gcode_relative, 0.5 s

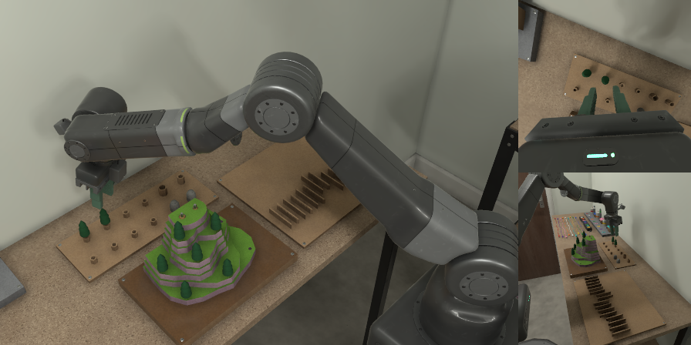R 701 336 104, 17 8 -98, 43 -90 0, 30. Base. Camera -143 697 972, 53 -50 -68, -69 -72 -1

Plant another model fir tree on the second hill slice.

G91 G1 X7.7 Y4.2 Z-13.3 A-0.2 B-0.3 C0.7 S30.1
